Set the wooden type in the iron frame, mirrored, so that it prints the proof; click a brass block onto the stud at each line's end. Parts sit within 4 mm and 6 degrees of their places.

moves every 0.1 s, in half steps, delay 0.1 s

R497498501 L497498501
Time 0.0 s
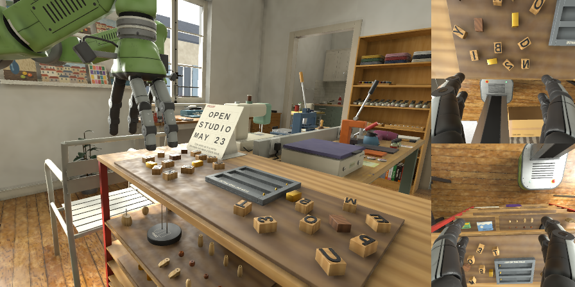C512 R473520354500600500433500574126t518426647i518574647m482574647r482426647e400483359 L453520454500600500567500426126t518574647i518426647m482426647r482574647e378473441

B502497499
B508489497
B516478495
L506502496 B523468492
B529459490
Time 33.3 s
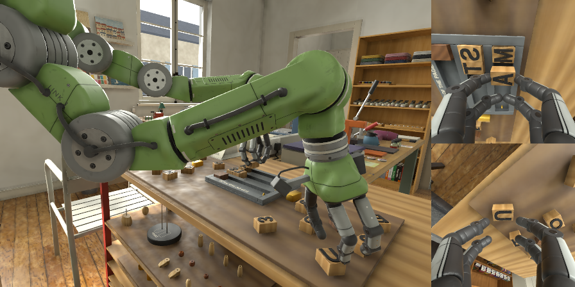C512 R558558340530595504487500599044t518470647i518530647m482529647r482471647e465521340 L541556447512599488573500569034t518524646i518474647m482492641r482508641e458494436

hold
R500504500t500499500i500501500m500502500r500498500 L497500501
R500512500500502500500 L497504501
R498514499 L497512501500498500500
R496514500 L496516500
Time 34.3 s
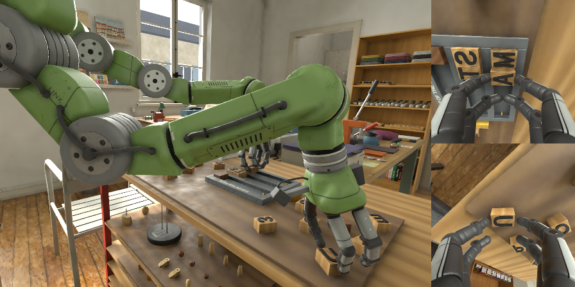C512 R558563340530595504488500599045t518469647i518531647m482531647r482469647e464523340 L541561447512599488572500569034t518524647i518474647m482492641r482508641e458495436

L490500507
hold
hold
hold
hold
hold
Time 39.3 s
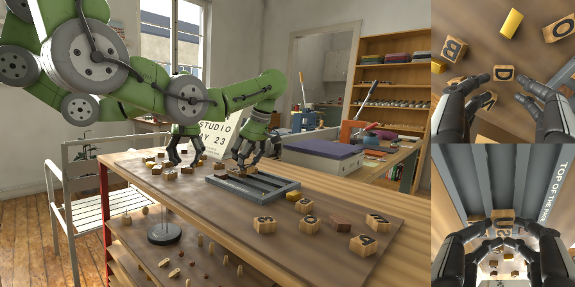C512 R530555438479595522427500431034t518475647i518526647m482508641r482492641e485506373 L481559449500600500598500478044t518530646i518470647m482471646r482528646e409516426

hold
R498502499 L498506499t501501501i500499500m500498501r500502501
R499506497500502500500 L498512499
R499510497 L498514499t500501500m500498500r500502500
R498514499 L500514500
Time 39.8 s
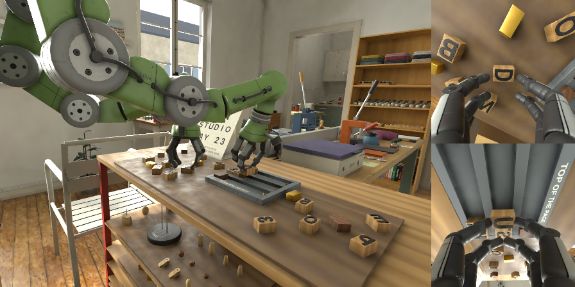C512 R530556437479595522427500432034t518475647i518526647m482508641r482492641e485506373 L481561449500600500598500478045t519531647i518470647m482470647r482530647e409516426

R500514500 L498512499
R498514499 L498508499
R498512499 L498508499
R496510500 L498508499
R495506502 L498504499500502500500
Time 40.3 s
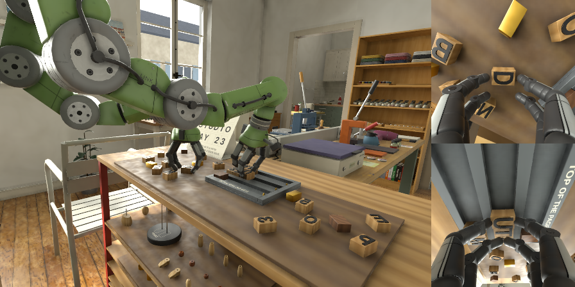C512 R530560438479595522427500432034t518475647i518526647m482508641r482492641e485507372 L481565449500600500598500478046t518531647i518469647m482469647r482531646e409518425

R494502504
L498498499
R497498501
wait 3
Rt500511497i500484495 L498500499t500497500i500503500m500503500r500497500
R496500500t500504499i500494499 Lt500492500i500509500m500508500r500492500
Rt500499500i500501500m500501500r500499500 L498500499t500488500i500512500m500512500r500488500
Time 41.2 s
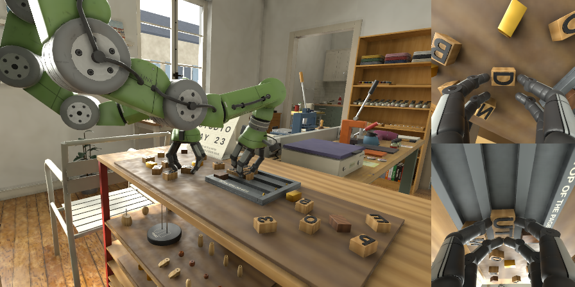C512 R529561438479595522427500432035t518475647i518526647m482508641r482492641e485508373 L481565449500600500597500478045t518530647i518470647m482470647r482530646e409518425

Rt500499500i500501500m500502500r500498500 Lt500488500i500512500m500512500r500488500
R498498499t500498500i500502500m500503500r500497500 Lt500496498i500507497m500504498r500496498
R498494499t500498500i500502500 Lt500492496i500516494m500508496r500492496
R498476499t500495500i500505500m500508502r500492502 Lt500487494i500522491m500512494r500488494
R499462497t500497500i500503500m500514504r500486504 L498496499t500486495i500520493
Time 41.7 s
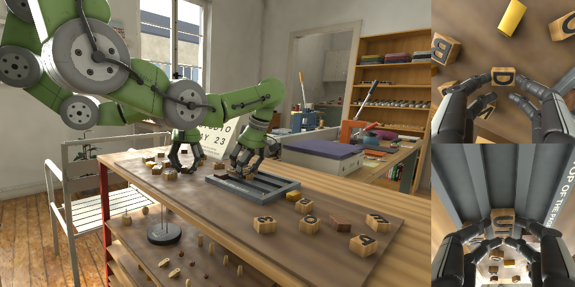C512 R529561438479595522427500432040t518472647i518528647m482510641r482490641e485508373 L481565449500600500597500478036t518526647i518475647m482483645r482517645e409518425

R504468482t500499500i500501500m500515504r500485504 L498480499t500483495i500522493m500508497r500492497
R511482461t500501500i500499500m500511503r500489503e501488483 L506462496500496500500m500504499r500496499e504494502
R524490434m500507502r500493502 L531452486500484500500
R533496409500498500500m500504501r500496501 L562452476500470500500
R539500392 L588470466500458500500
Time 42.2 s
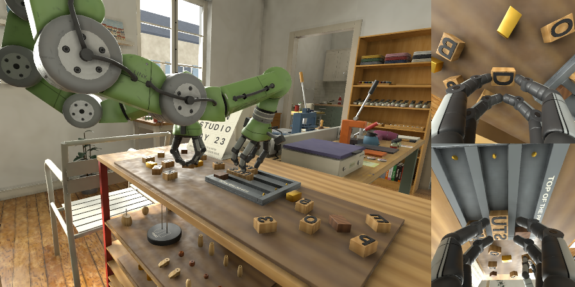C512 R532554431480595523427500432045t518470647i518530647m482527646r482473646e485505369 L484559448500600500598500483034t518525646i518475647m482493641r482507641e412516426

R542500385 L602488459500450500500
R542500385499498502500 L607496454500448500500
R540500384 L607498454500448500500
R538498383498498499500 L606498456499448497500
R537498385498498499500 L605498458500448496500
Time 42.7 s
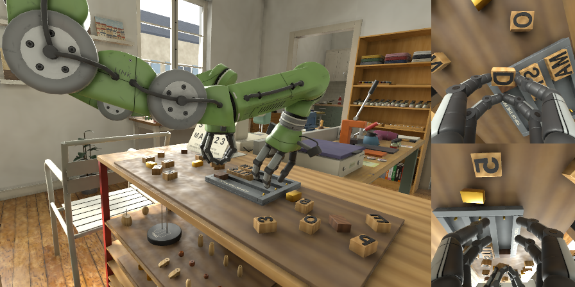C512 R544555400479595523427500431044t518470647i518530647m482529647r482471647e486505356 L511555437498600500596502527034t518525647i518475647m482493641r482507641e438510426

R537502391 L600500460500450496500
R534508401500498500500 L592504463499454497500
R524512428 L570508473499464497500
R514516456498498499500 L545508483500476496500
R503510479 L519506493500488496500
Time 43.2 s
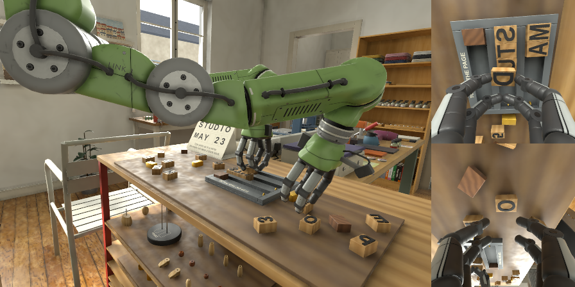C512 R554557373478595524428501430044t518470647i518530647m482529647r482471647e490502347 L537556427498600500576501565034t518525647i518475647m482493641r482507641e460494423

R498500495 L503502499
hold
hold
hold
hold
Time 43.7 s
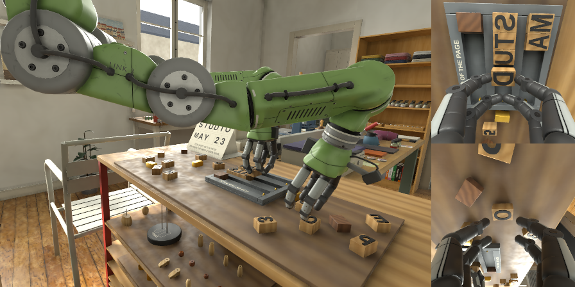C512 R554558371478595522429501430044t518470647i518530647m482529647r482471647e491502346 L540557426500600500573500569034t518525647i518475647m482493641r482507641e463491423

L496496500
L495494502
L495496502
hold
hold
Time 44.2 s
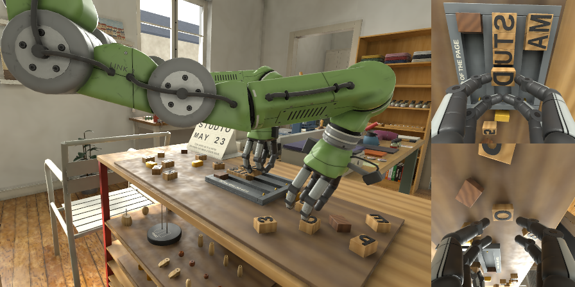C512 R554558370478595522429500430044t518470647i518530647m482529647r482471647e491502346 L540557426500600500573500568034t518525647i518475647m482493641r482507641e462491423

hold
R498506499500502500500t500499500i500501500m500502500r500498500 L497502501
R498512499 L497506501
R498514499500502500500 L496510500
R498512499 L496514500
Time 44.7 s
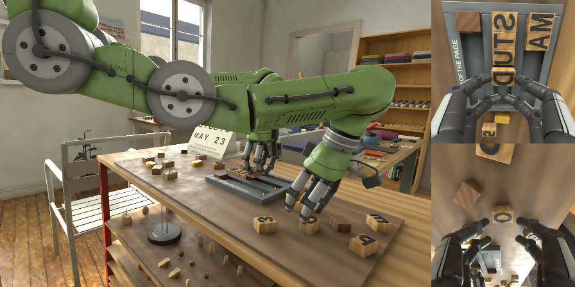C512 R555560370478595523428500430046t518469647i518531647m482530647r482470647e491503346 L540558426500600500573500568034t518525647i518475647m482493641r482507641e463491423

R496510500 L496516500
R496508500 L496512500
R497506501 L495512502
R498504499 L495512502
L494506504
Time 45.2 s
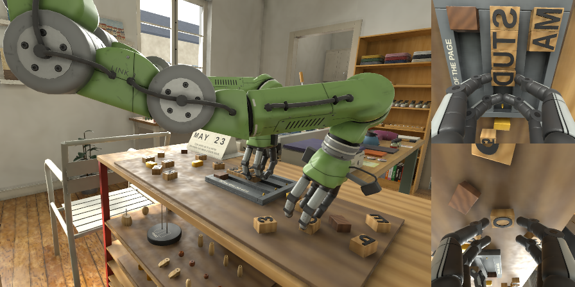C512 R555563370479595523428500431046t518469647i518531647m482531647r482469647e491504346 L540562426500600500573500568034t518525647i518475647m482493641r482507641e463492423

R497500501 L493500506
hold
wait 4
R496496500
hold
R496498500
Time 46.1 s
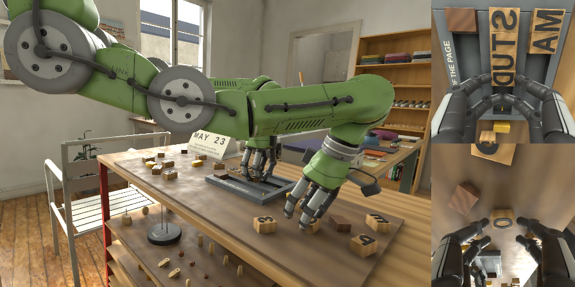C512 R555563370479595523428500431046t518469647i518531647m482531647r482469647e491505346 L540563427500600500573500568034t518525647i518475647m482493641r482507641e462492423

hold
hold
R497498501t500503500i500497500m500497500r500503500 L495500502t500488497i500518495m500501500r500499500
Rt500509500i500491500m500492500r500508500 Lt500496499i500506499
R497500501t500513500i500487500m500488500r500512500 Lt500501500i500499500m500499500r500501500
Rt500511500i500488500m500488500r500512500 Lt500501500i500499500m500499500r500501500
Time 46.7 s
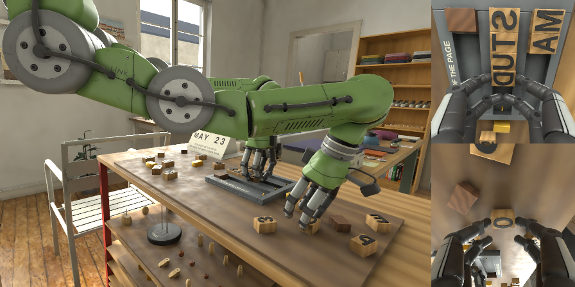C512 R554563370479595523428500431037t518474647i518527647m482526647r482474647e491505346 L539563427500600500573500568036t518526647i518474647m482493641r482507641e462492423

Rt500504498i500491497m500496498r500504498 Lt500501500i500498500m500498500r500502500
R496500500t501509495i500483493m500492495r500508495 L496494500t500502500i500498500m500497500r500503500
Rt501514494i500477491m500488494r500512494 L496478500t500505499i500495500m500491501r500509501
R497496501i500479493 L495462502m500485504r500515504
R497484501i500480493m500494498r500506498 L483462508t500501500i500498500m500485504r500515504
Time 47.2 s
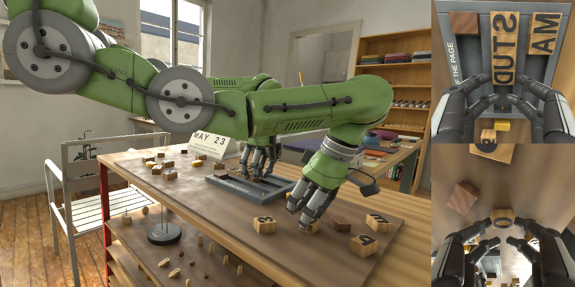C512 R554563370478595523428500431035t519475647i518525647m482510642r482490642e491505346 L539560427500600500573500568045t518530646i518470647m482486642r482514642e462493423

R495470502m500499500r500501500 L464476516498498499500t500498500i500501500m500488503r500512503
R485456517 L437486532495498496500m500493502r500507502
R475450535 L415492547494498495500m500496501r500504501
R462464555 L400496555494498495500
R454482567 L394498559494498495500
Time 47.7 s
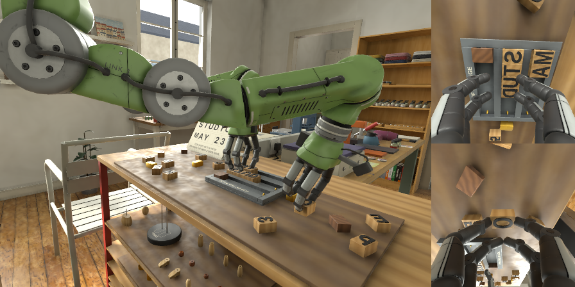C512 R551554376479595523428501431035t519475647i518525647m482508641r482492641e489502347 L525555435504600497572499570044t518529646i518470647m482472646r482528646e449505426

R451494572 L391500560494496495500m500499500r500501500
R451498572 L392498558494496495500
R451500572 L394498559493498497500
R451498572 L394500559493498497500
R451498572 L392500558492496494500
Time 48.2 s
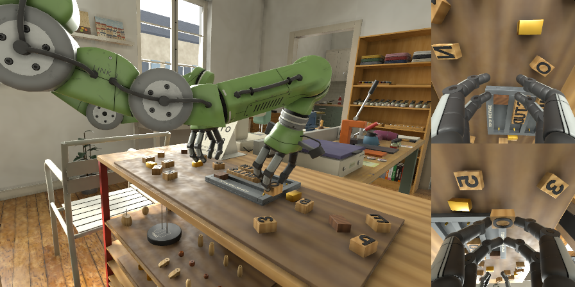C512 R538553395479595522428500431035t519475647i518525647m482508641r482492641e481505353 L496555450511599490570499571044t518529646i518470647m482471646r482529646e423518431

R451498574500502500500 L392500558492496494500
R451498574t499514495i501480493 L393500561494498495500
R451500572i501480493e486504520 L393500561494498495500e466502498
R454500571i502480493 L394500559494498495500
R452500570i502480493 L394502557494496495500
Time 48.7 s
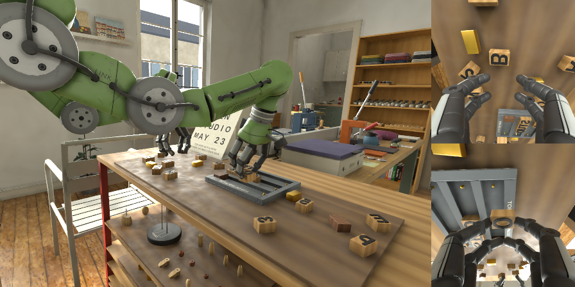C512 R525553415479595522427500431034t518475646i518525647m482508641r482492641e476508358 L467554466518597484568500573044t518529646i518470647m482471646r482529646e403522430

R456500568i502480493 L398506554495496496500
R459504560i502480493 L407510550495498496500
R468508545i502480493 L430516536497500497500
R480508530i502480493 L456518524498500499500
R491504514i502480493 L479512512
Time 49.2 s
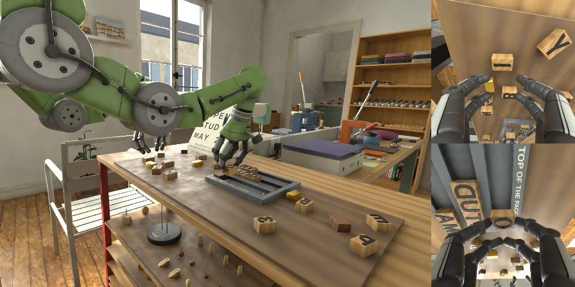C512 R514555431479595522427500431034t518475646i518525647m482508641r482492641e474510364 L444557478524595480566499575044t518529646i518470647m482471646r482529646e394521427

Ri502480493 L493504501
R499498497i502480493
Ri502480493
Ri502480493
Ri502480493
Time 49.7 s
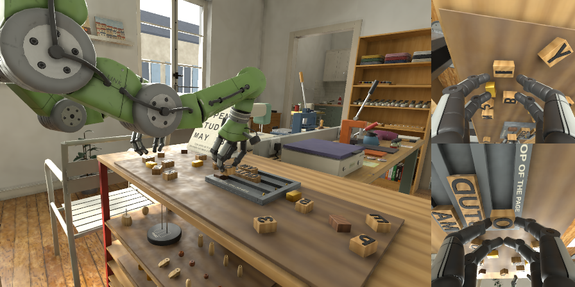C512 R514555433479595522427500431034t518475646i518525647m482508641r482492641e473510365 L443558479523595480566500575044t518529646i518470647m482471646r482529646e394521426

R501498498i502480493 L500500500
R502498496i502480493
Ri502480493
Ri502480493
Ri502480493
Ri502480493
R500502500i501480493 L499502497t500502500i500499500m500498500r500502500
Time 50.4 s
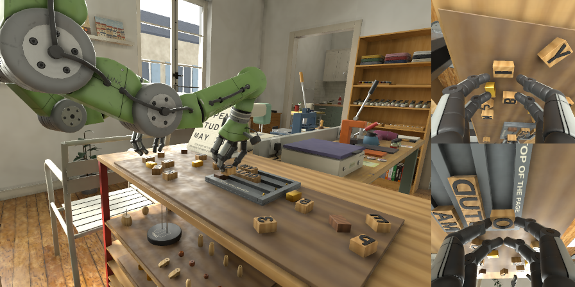C512 R514555432479595522427500431034t518475646i518525647m482508641r482492641e474510365 L443558479523595480566500575044t518529646i518470647m482471646r482529646e394521427

R500506500500502500500i501480493 L502508496500498500500
R501510498i501480493 L501512498
R499514497500502500500i501480493 L501514498e497504497
R499516497i501480493 L499514497e497500497
R498514499i501480493 L499510497
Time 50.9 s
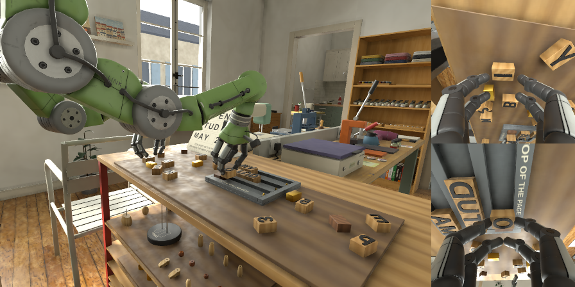C512 R514558432479595522426500432034t518475646i518525647m482508641r482492641e473511365 L443561479523595480566500575046t518531646i518469647m482469646r482531646e393522426

R498512499i501480493 L498508499
R498512499i501480493 L498506499
R497508501i501480493 L499504497
R494502504i501480493
R494500504i501480493 L498500499
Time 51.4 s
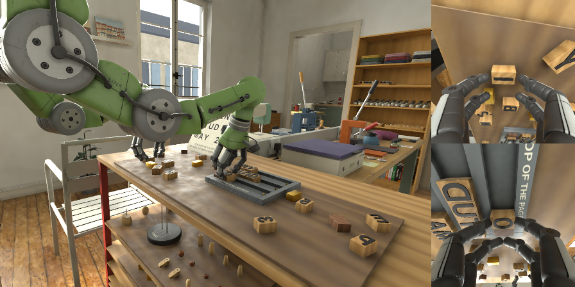C512 R514561433479595522426500432034t518475646i518525647m482508641r482492641e473512365 L443563478523595480566500575046t518531646i518469647m482469646r482531646e393523426

Ri501480493
Ri501480493
Ri501480493
Ri501480493
Rt500507498i501490497 Lt500495500i500506500m500505500r500495500
Rt500499500i500499500 Lt500490500i500512500m500511500r500489500
Ri500501500m500501500r500499500 L498500499t500489500i500512500m500511500r500489500
Rt500499500i500501500m500502500r500498500 Lt501500500i500502499
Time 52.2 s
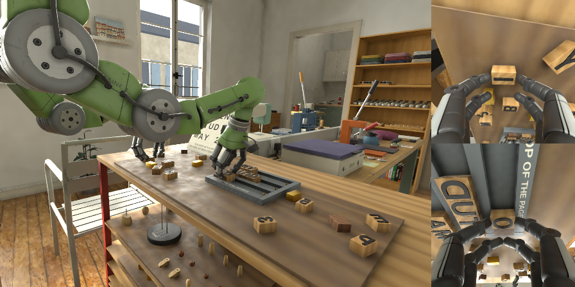C512 R514561433479595522426500432036t518474646i518526647m482508641r482492641e473512365 L443563479523595480566500575037t518527646i518474647m482474646r482526646e393523426

Rt500498500i500502500m500503500r500497500 Lt500496498i500509496m500504498r500496498
R498498499t500498500i500502500m500504501r500496501 Lt500490496i500517494m500509496r500491496
R498486499t500496500i500504500m500513503r500487503 Lt500485495i500521493m500513494r500487494
R498468499t500498500i500502500m500515504r500485504
R503464493t501500500i500500499m500514504r500486504 L501488498t500484496i500522493m500507498r500493498
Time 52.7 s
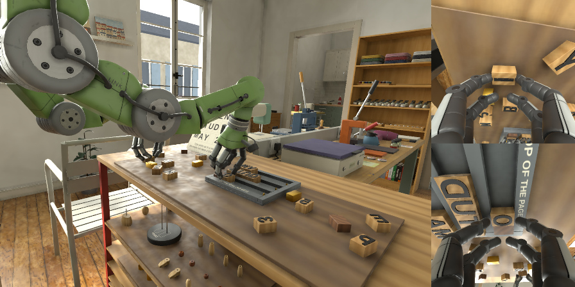C512 R513560434479595523426500432043t518470647i518529647m482514642r482486642e473512365 L443564479523595480566500576035t518526646i518475646m482488643r482512643e393523426

R511476481i500499500m500509502r500491502 L501470498
R524488463498502499500t500501500m500505501r500495501 L517458488
R538494445498506499500 L545452470500502500500
R549496432497506497500 L574460455
R555498424497506497500e506500487 L591480445500502500500e521488507
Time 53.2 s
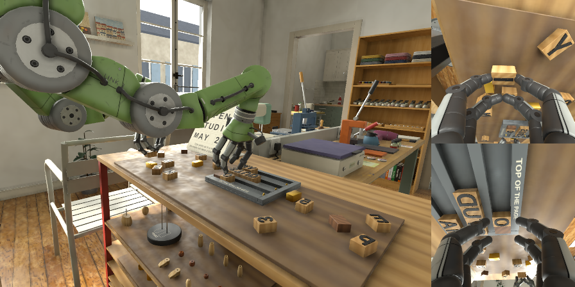C512 R518554427480595522425500434043t518470647i518530647m482528646r482472646e474510362 L448556476523595480566500575035t518525647i518475646m482493641r482507641e394520427

R557500423496506498500e514494478 L600494440499504497500
R557502423496506498500e516486479 L603498439499504497500
R556500422496506498500 L603498439
R556498422495506496500 L603498439499502497500
R556498422495508496500 L603498439499504497500
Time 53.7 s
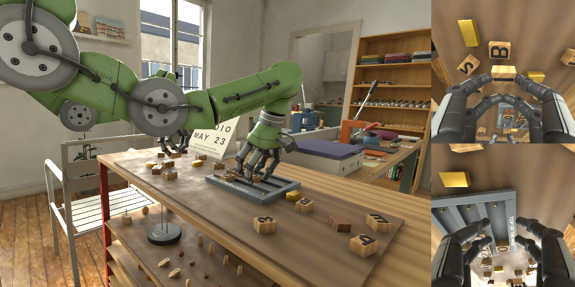C512 R534555406483596521421500438043t518470647i518530647m482529646r482471646e478508356 L475553461522595479568500573034t518525647i518475646m482493641r482507641e403521430

R554500421496508498500 L600498440
R553500423496506498500 L600498440501502498500
R555500424495506496500 L603498439501502498500
R555498424495506496500 L603498439499502497500
R555498424495506497500 L602498441499502497500
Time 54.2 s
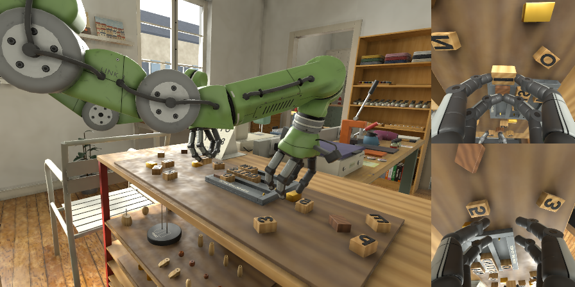C512 R550555385487597519417500444043t518470647i518530647m482529646r482471646e485505351 L503553445521595479570500571034t518525647i518475646m482493641r482507641e422519432

R555498424496506498500 L602498441499502497500
R555498424497506497500 L602498441499504497500
R552502425495506496500 L598500444
R548506430495506496500 L592500448
R539510443497506497500 L577504456499502497500
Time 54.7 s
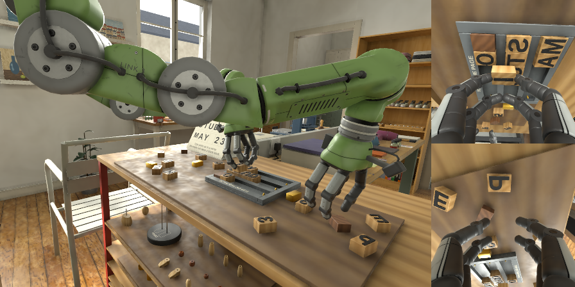C512 R566555364489598517414500448043t518470647i518530647m482529646r482471646e496501345 L531554429520595478572501569034t518525647i518475646m482493641r482507641e444509429

R526512462 L554508470
R512510479498502499500 L529508485
R501504494 L509502495
hold
hold
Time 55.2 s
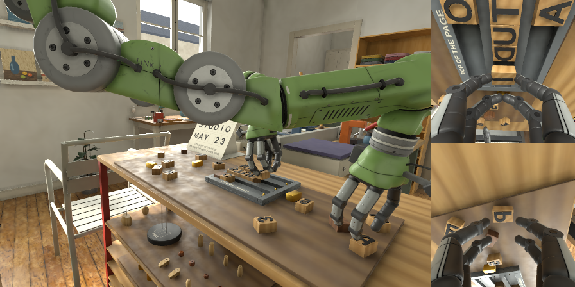C512 R573559354491598516413500451043t518470647i518530647m482529646r482471646e501500342 L544556421520595477573501568034t518525647i518475646m482493641r482507641e454501427

L497498501501500498500
R498498499
Rt500499500i500501500m500502501r500498501 L497500501
R498504499 L497502503500498500500
R498510499498502499500m500502500r500498500 L497506503
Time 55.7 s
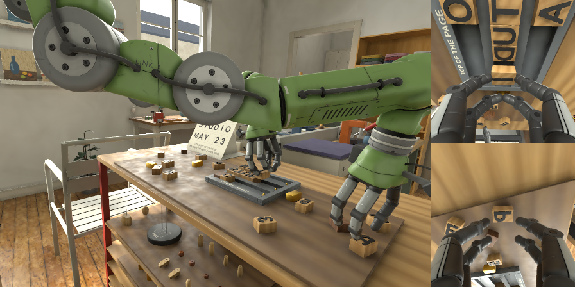C512 R573559354491598516413500451043t518470647i518530647m482529646r482471646e501500342 L544555421521595477573500568034t518525647i518475646m482493641r482507641e454501427

R496514498t500499500i500501500 L497510503
R496514500 L497514501
R497510501 L497514501
R497506501 L498512499
R498506499 L496510500
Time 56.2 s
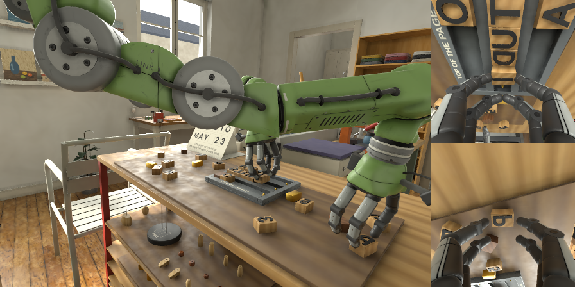C512 R573562354491598515412500452046t518469647i518531647m482531646r482469646e501502342 L544559422521595478572500569034t518525647i518475646m482493641r482507641e454501427

R498506499 L495510502
L493506506
L493500506
hold
hold
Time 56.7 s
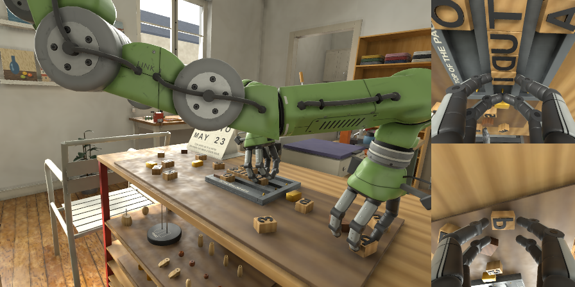C512 R574564354491598515412500452046t518469647i518531647m482531646r482469646e501502342 L544561423521595478572500569034t518525647i518475647m482493641r482507641e453502427

hold
hold
R496498500
R495498502 L495496502
R495496502
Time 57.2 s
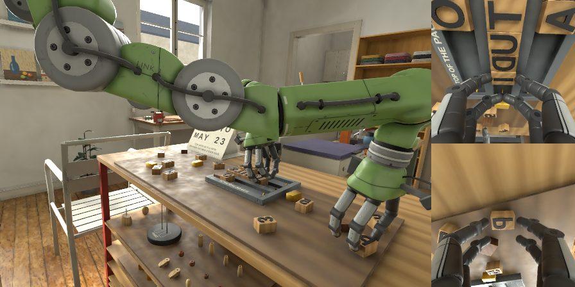C512 R573564354491598515412500452046t518469647i518531647m482531646r482469646e501502342 L544561423521595478572500569034t518525647i518475647m482493641r482507641e453502427

L495498502
hold
hold
R497498501t500503500i500497500m500498500r500502500 Lt500488496i501517495
R497500501t500508500i500491500m500492500r500508500 L495500502t500496499i500506499m500501500r500499500
Rt500512500i500488500m500488500r500512500 Lt500501500i500499500m500499500r500501500
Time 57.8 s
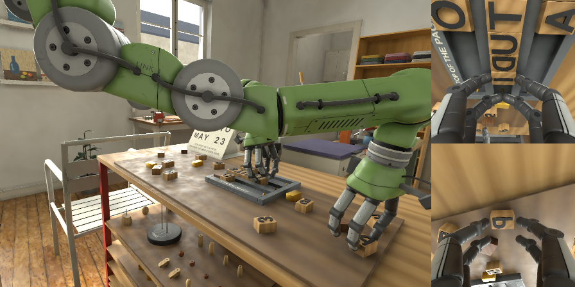C512 R573564354491598515412500452043t518471647i518529647m482530646r482470646e501503342 L544561423521595477572500569035t518525647i518475647m482493641r482507641e453503427

Rt500512500i500488500m500488500r500512500 Lt500501500i500499500
Rt500503499i500494498m500498499r500502499 Lt500501500i500498500m500498500r500502500
Rt500508496i500486495m500494497r500506497 L496492500t500502500i500498500m500497500r500503500
R496500500t500513494i500478491m500488494r500512494 L498476499t500505500i500495500m500491502r500509502
R496496500t500515495m500487495r500513495 L497462501500498500500t500504500i500496500m500485504r500515504
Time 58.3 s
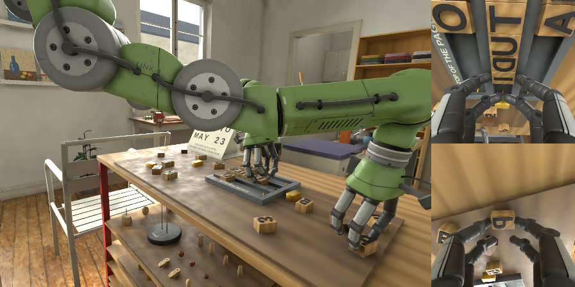C512 R573564354491598515412500452035t518474647i518526647m482517645r482483645e501503342 L543560423521595478572500569041t518528647i518471647m482490641r482510641e453503427

R497484501t500517494i500477492m500490496r500510496 L489466506500488500500t500501500i500499500m500485504r500515504
R497470503501502498500t500517495m500495499r500505499 L477480516500478500500t500498500i500501500m500488503r500512503
R491454509501512498500m500498500r500502500 L461490526500462500500
R483450518500524500500 L450494537501446503500m500496501r500504501
R473464530500536500500 L441498543501436503500
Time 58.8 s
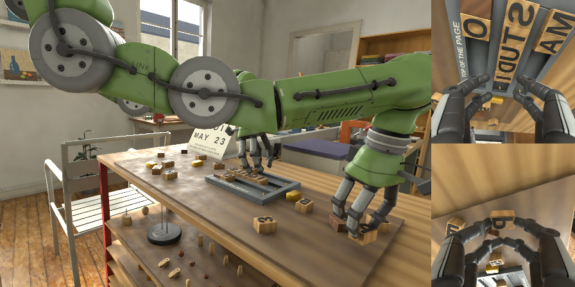C512 R572557356493598516409501458034t518475647i518525647m482507641r482493641e500502343 L538554427526595483555500584044t518530647i518470647m482473646r482527646e447507427

R469482539500546500500 L440500545501430503500
R467492542499550502500 L439502547501428503500m500499500r500501500
R467498542501552503500 L439500547500430504500
R467500542502552501500 L442500546500430504500
R466500541500552500500 L442500546500428504500
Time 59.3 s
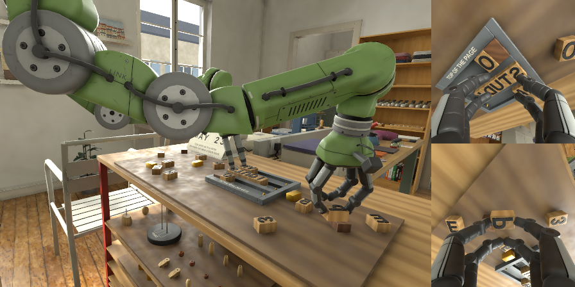C512 R564554366500598517400500501034t518475647i518525647m482507641r482493641e490507345 L522554440528596502493500600044t518529647i518470647m482471647r482529647e432517426

R466498541500552500500 L439500547501428503500
R467498544500550500500 L438500549499430502500
R467498542500550500500 L441500548498430504500
R467498542500552500500 L443500548498428504500
R467500542502552501500 L443500548498428504500
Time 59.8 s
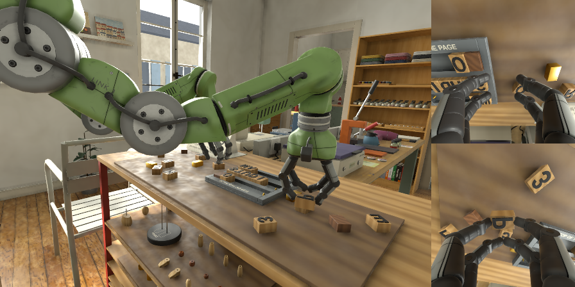C512 R556553378509598515412501547034t518475647i518525647m482507641r482493641e480514349 L506554453520597517433501574044t518529647i518470647m482471647r482529647e423521426

R467498542502552501500 L441500548498430504500
R467498542500552500500 L441500548499430502500
R467498542500552500500 L441502548499430502500
R467498542502552501500 L443500548497430501500
R467500542502550501500 L443498548497430501500
